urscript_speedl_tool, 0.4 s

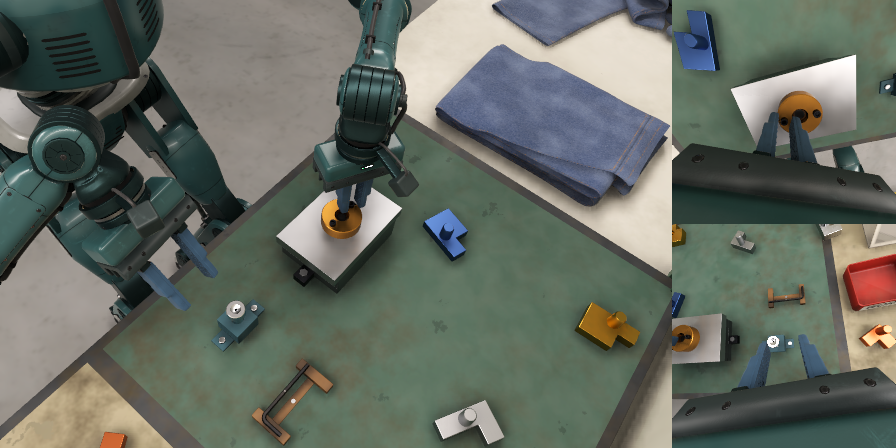R -125 593 289, 50 81 -30, -52 0 -85, 40. L 71 653 460, 0 100 -1, -92 0 -39, 17. Base. Camera 746, 6 84 54, 100 -7 0

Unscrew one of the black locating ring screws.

speedl(in_tool([0.000, 0.000, 0.000, 0.00, 0.00, 0.00]), a=5) # right
rq_move(163) # right
speedl(in_tool([0.000, -0.001, 0.001, 0.00, 0.00, 0.59]), a=5) # left
rq_move(255) # left
set_base([0.000, 0.000, 0.000])
